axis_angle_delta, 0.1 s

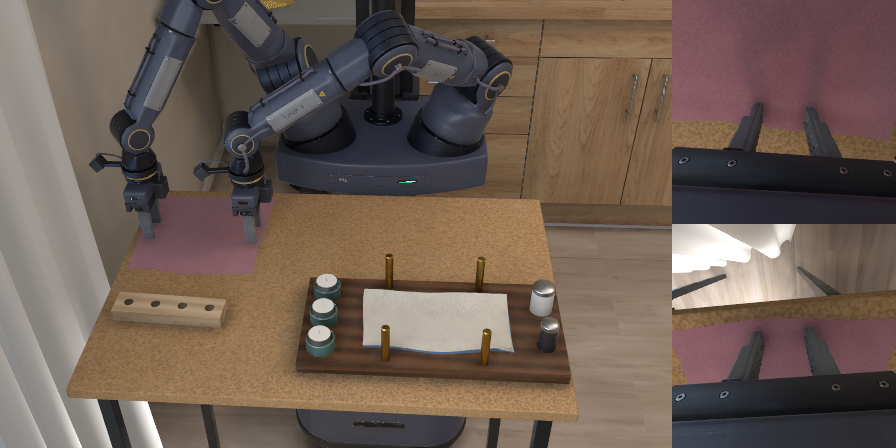R 345 -457 13, 0 0 -100, -100 0 0, 42. L 349 -246 13, 0 1 -100, -100 0 0, 43. Base. Camera 1628 68 1026, -79 -9 -61, -9 100 -3

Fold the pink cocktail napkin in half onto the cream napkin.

right position: 0.0 0.0 -0.3; rotation: 0.24 0.97 0.10 0.2; gripper: 4.0
left position: 0.0 0.1 -0.4; rotation: 0.98 0.21 -0.01 0.2; gripper: 4.1
base: 0.0 0.0 0.0
